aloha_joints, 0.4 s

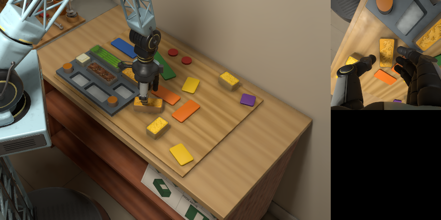R joints -19 42 4 125 -12 13 -34, 532 193 106, 0 0 -100, 40 92 0, 54, tips 0 -39 176, 30 37 178, 0 38 178, -30 37 178. Torso joints 642. Base. Camera 280 -861 1243, 20 63 -75, 96 -28 2
[-0.328, 0.737, 0.068, 2.183, -0.202, 0.230, -0.589, 0.36, 0.000, -0.039, 0.176, 0.030, 0.037, 0.178, 0.000, 0.038, 0.178, -0.030, 0.037, 0.178, 0.642, 0.000, 0.000, 0.000]

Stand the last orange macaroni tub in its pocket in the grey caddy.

[-0.321, 0.748, 0.070, 2.177, -0.211, 0.221, -0.600, 0.36, 0.000, -0.040, 0.176, 0.030, 0.038, 0.178, 0.000, 0.038, 0.178, -0.030, 0.038, 0.178, 0.642, 0.000, 0.000, -0.001]
